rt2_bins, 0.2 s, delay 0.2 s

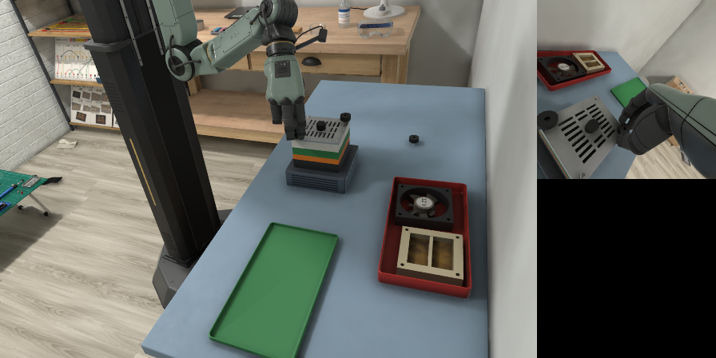R 471 -109 152, 0 0 -100, 47 -88 0, 19, tips 19 36 149, 31 74 150, 7 74 149, -13 50 68. Camera 876 -818 623, -46 66 -60, 86 50 -12

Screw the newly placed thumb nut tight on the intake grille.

0 128 128 128 127 128 179 188 128 127 128 128 129 128 128 131 128 128 127 134
